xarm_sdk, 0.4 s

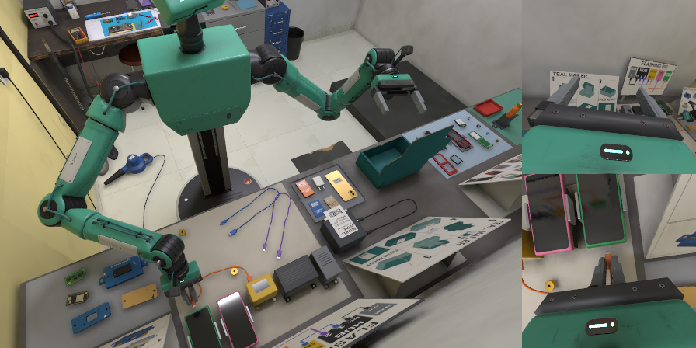R 658 -220 878, 48 5 -87, 11 -99 0, 11. L 464 520 1275, 97 -21 -13, -20 -98 7, 110. Base. Camera 892 -94 1816, -53 22 -82, 35 94 2
right.set_servo_cartesian([657.8, -219.6, 878.5, 179.9, -29.0, 6.3])
right.set_gripper_position(86)
left.set_servo_cartesian([464.2, 520.1, 1274.9, 149.6, -81.6, 18.3])
left.set_gripper_position(850)
base.move(0.0, 0.0, 0.0)

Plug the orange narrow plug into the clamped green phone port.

right.set_servo_cartesian([661.5, -217.6, 878.7, 180.4, -30.0, 5.0])
right.set_gripper_position(0)
left.set_servo_cartesian([464.5, 520.4, 1274.8, 149.7, -81.7, 18.2])
